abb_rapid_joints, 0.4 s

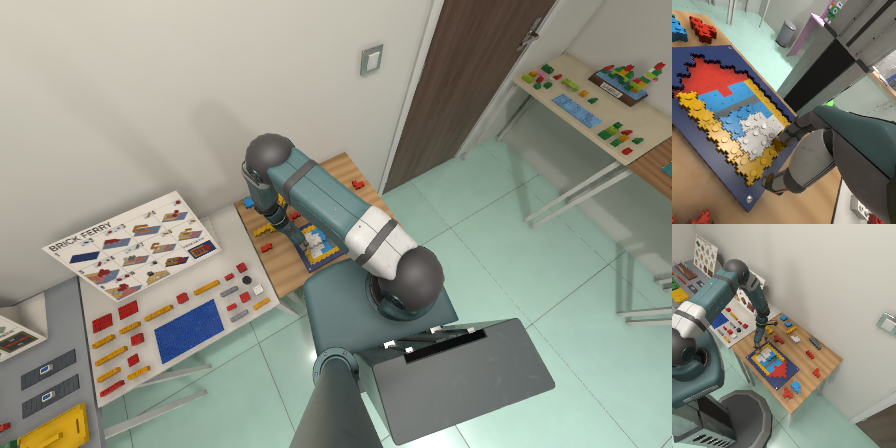R joints -35 73 90 46 -170, 390 205 63, 17 -1 -99, -88 -45 -14, 56, tips 15 11 124, 21 82 125, 4 82 125. Torso joints 825. Base. Camera -1 157 994, 40 -11 -91, -27 -96 0
MoveAbsJ [-35.0,73.1,90.0,46.2,-169.9], vmax, fine, tool0;
g_MoveTo 55.5;
Set_thumb [14.6,11.5,124.0];
Set_index [21.2,82.2,125.4];
Set_middle [4.0,81.8,125.1];
Set_torso [824.9];
Set_base [0.0,0.0,0.0];

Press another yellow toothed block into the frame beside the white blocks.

MoveAbsJ [-35.1,75.5,88.0,45.5,-169.8], vmax, fine, tool0;
g_MoveTo 55.2;
Set_thumb [14.5,11.2,124.0];
Set_index [21.5,81.1,125.7];
Set_middle [4.0,81.7,125.1];
Set_base [0.1,0.0,0.0];
